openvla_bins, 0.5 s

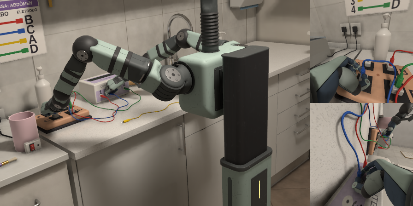R -232 -47 1948, -45 55 71, -69 29 -66, 2, tips 18 28 90, 16 47 91, 6 38 53, -9 36 46. L -435 39 1663, 13 39 91, 99 4 -15, 1, tips 17 -29 90, 16 -48 91, 6 -38 53, -8 -36 46. Base. Camera 614, -8 -94 -33

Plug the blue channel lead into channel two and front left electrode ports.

132 129 124 128 128 128 0 128 127 129 128 128 128 128 128 128 128 128 128 127 123 127 128 128 128 0 128 128 128 128 128 128 128 128 128 128 128 128 128 128 128
